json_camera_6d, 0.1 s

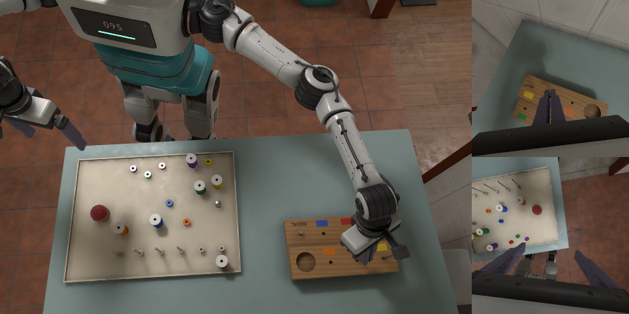R -441 -46 873, 0 38 92, -97 -23 10, 128. L 320 249 883, 19 62 76, -84 51 -20, 4. Base. Camera 1030, 0 -38 -92
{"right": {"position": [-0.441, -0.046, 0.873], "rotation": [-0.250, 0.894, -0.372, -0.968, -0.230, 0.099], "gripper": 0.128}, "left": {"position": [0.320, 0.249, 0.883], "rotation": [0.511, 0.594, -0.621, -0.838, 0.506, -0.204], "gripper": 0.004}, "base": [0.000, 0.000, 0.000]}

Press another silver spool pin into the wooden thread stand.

{"right": {"position": [-0.441, -0.046, 0.873], "rotation": [-0.250, 0.894, -0.372, -0.968, -0.230, 0.098], "gripper": 0.128}, "left": {"position": [0.320, 0.251, 0.889], "rotation": [0.512, 0.594, -0.621, -0.838, 0.506, -0.206], "gripper": 0.000}, "base": [0.000, 0.000, 0.000]}
